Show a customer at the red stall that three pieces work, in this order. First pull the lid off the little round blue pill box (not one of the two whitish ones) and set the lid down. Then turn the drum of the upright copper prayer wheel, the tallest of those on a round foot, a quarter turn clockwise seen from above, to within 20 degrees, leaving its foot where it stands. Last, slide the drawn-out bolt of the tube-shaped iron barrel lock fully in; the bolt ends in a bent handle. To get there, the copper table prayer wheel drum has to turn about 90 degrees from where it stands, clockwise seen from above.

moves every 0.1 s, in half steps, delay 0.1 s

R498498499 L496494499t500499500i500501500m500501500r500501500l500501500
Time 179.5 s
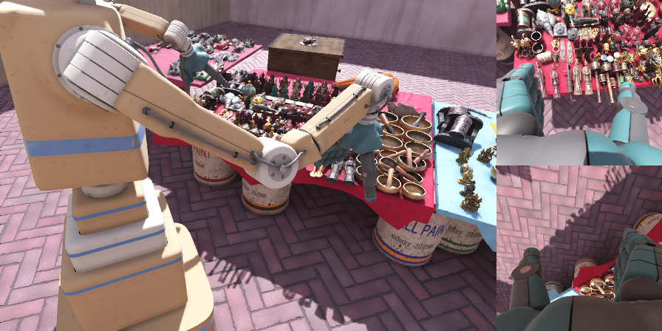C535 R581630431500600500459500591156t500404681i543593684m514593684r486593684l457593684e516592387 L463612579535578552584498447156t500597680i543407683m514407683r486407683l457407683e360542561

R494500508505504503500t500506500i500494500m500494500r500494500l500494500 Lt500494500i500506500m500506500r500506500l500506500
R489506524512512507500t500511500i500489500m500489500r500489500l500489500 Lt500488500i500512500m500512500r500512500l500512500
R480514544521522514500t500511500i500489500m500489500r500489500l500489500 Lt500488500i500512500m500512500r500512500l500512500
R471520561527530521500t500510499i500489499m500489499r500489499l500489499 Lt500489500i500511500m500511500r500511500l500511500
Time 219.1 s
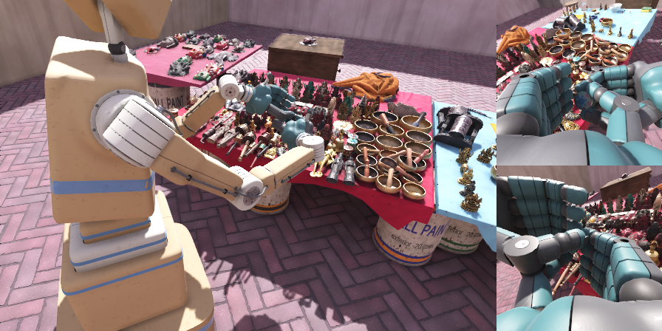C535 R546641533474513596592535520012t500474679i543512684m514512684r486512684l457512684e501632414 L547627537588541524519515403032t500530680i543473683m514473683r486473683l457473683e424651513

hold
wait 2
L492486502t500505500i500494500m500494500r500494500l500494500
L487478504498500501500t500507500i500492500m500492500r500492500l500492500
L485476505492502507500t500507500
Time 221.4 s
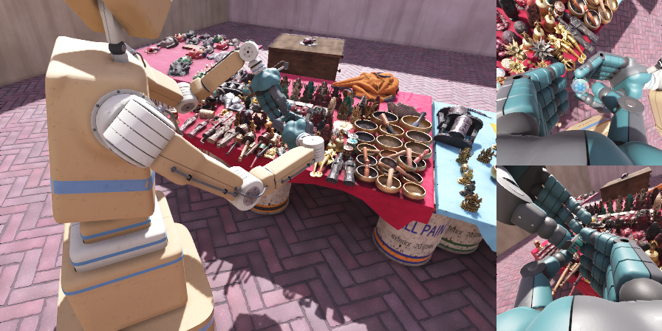C535 R546641533474513596592535520012t500474679i543512684m514512684r486512684l457512684e501632413 L543628539554581479518464408049t500539681i543464683m514464683r486464683l457464683e439622545

L499498498
L503504495501498498500
L504510493503498497500
L506510492503498497500
L506508492503496495500
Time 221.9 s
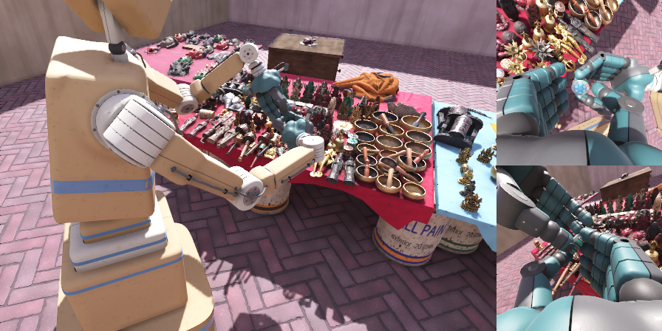C535 R546641533474513596592535520012t500474680i543512683m514512683r486512683l457512683e501632413 L543630538555581480518465408049t500539681i543464683m514464683r486464683l457464683e439624543

L506508492
L502506493501498498500
hold
hold
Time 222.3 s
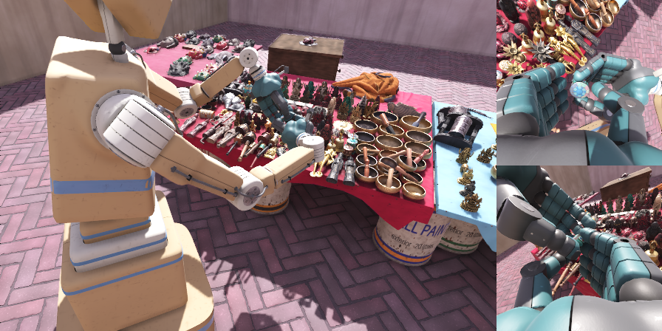C535 R546641533474513596592535520012t500474680i543512683m514512683r486512683l457512683e501632413 L545633537558580482519466408049t500539681i543464683m514464683r486464683l457464683e438627541

hold
L499496498
Rt500512496i500493497m500493497r500494497l500494497 Lt500496500i500503500m500503500r500503500l500503500
Rt500517494i500491496m500491496r500492497l500492497 Lt500494500i500505500m500505500r500505500l500505500
Rt500518494i500490496
Ri500491496m500491496 Lt500494500i500505500m500505500r500505500l500505500
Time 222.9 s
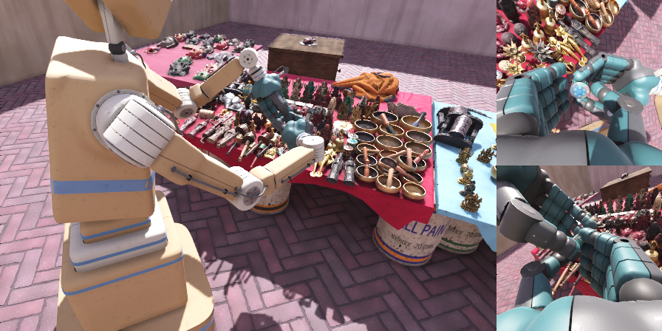C535 R546641533474513596592535520011t500474680i543511683m514511683r486511683l457511683e501632413 L545633537558580482519466408042t500535681i543468683m514468683r486468683l457468683e438627541

Lt500494500i500505500m500505500r500505500l500505500
Lt500499500i500505500m500505500r500505500l500505500
Li500505500m500505500r500505500l500505500
Li500505500m500505500r500505500l500505500
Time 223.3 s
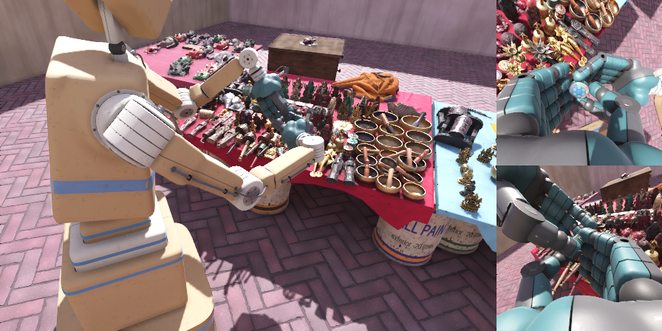C535 R546641533474513596592535520011t500475679i543511683m514511683r486511683l457511683e501632414 L545633537558580482519466408034t500533681i543473683m514473683r486473683l457473683e438627541

Li500505500m500505500r500505500l500499500
Li500505500m500505500r500501500
Li500505500m500505500r500499500
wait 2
Lm500506500
Li500506500l500497500
hold
Lt500498500i500501500m500501500r500501500l500501500
Lt500490498i500504499m500504499r500504499l500504499
Lt500482494i500507497m500507497r500507497l500507497
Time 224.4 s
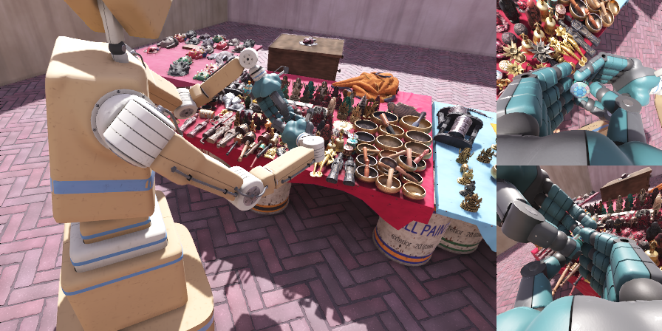C535 R546641532474513596592535520011t500475679i543511683m514511683r486511683l457511683e501632413 L545633537558580482519466408033t500534681i543476684m514476684r486476684l457475684e438627541

Lt500477492i500510497m500510497r500510497l500510497
hold
Lm500510497r500510497l500510497
Li500510497
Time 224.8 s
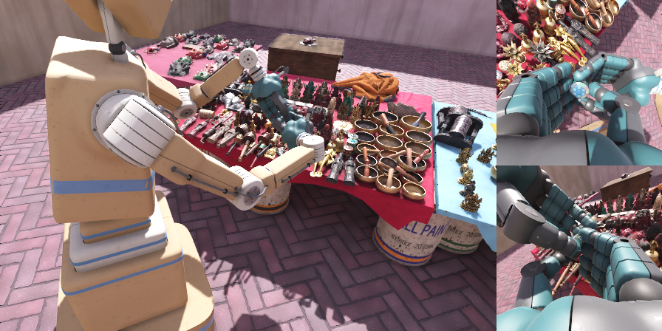C535 R546641533474513596592535520011t500475679i543511683m514511683r486511683l457511683e501632414 L545633537558580482519466408028t500530680i543477683m514477683r486477684l457477683e438627541

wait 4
L498492499
hold
hold
hold
L496490501
L492484502
L489482504
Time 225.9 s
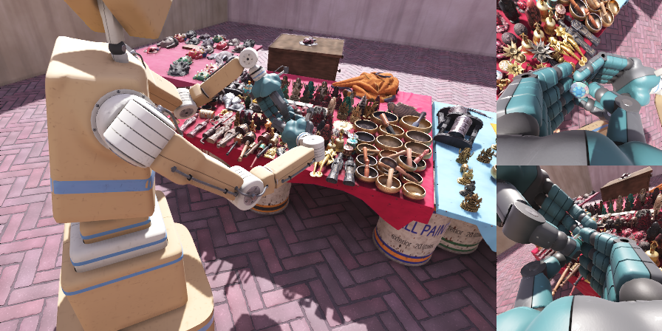C535 R546641533474513596591535520011t500475679i543511683m514511683r486511683l457511683e501632414 L544632537558580482519466408027t500530680i543477683m514477683r486477683l457477683e438626542

L488480502
L488480502
L487478504
L487478504
